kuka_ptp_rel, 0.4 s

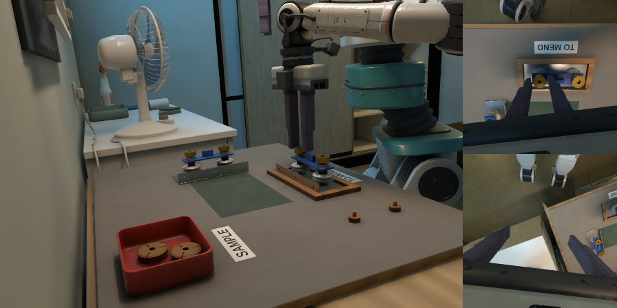R joints 131 10 -94 85 -50 97 -104, 372 8 353, 0 0 -100, 0 100 0, 128. L joints -32 76 34 133 83 -99 73, 287 392 86, 0 0 -100, -61 79 0, 35. Torso joints 316. Base. Camera 295 1189 273, 17 -95 -24, -98 -16 -8

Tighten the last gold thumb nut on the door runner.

R: PTP_REL {A1 0.04, A2 -0.02, A3 0.03, A4 -0.11, A5 0.04, A6 0.09, A7 -0.04}
L: PTP_REL {A1 -0.18, A2 0.46, A3 0.11, A4 -0.03, A5 0.22, A6 0.11, A7 34.32}
